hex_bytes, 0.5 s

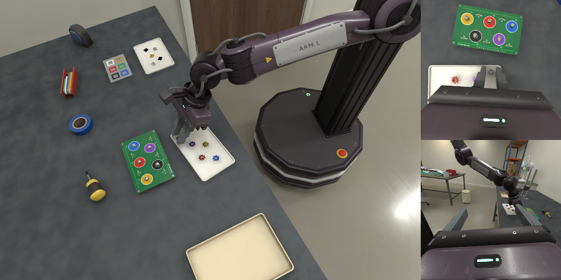R -75 453 773, 45 7 -89, -87 -20 -46, 110. L -129 623 401, -43 87 -24, -49 0 87, 22. Camera 646, -6 85 52, 100 7 0

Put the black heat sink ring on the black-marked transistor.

8008008008008008000007F37FB81480081B800FFF
